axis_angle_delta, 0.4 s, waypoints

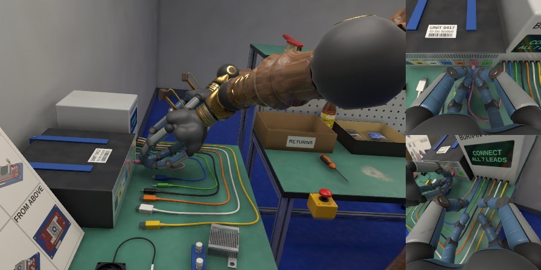R 672 -433 60, 63 54 -56, -18 -59 -78, 36, tips 0 -28 179, 28 0 179, 0 27 179, -27 0 179. L 761 -261 57, 74 -7 -67, 41 -75 53, 7, tips 0 13 179, 13 0 179, 0 -14 180, -14 1 180. Camera 745 492 454, -15 -91 -39, -99 13 8

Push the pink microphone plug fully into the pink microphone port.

right position: 0.0 0.0 0.0; thumb: 0.0 0.0 0.0; index: 0.0 0.0 0.0; middle: 0.0 0.0 0.0; ring: 0.0 0.0 0.0
left position: 0.7 -0.1 0.1; rotation: 0.16 -0.93 0.32 0.1; gripper: 0.0; thumb: 0.0 -0.1 0.0; index: -0.1 0.0 0.0; middle: -0.2 0.4 -0.2; ring: 0.4 -0.1 -0.2
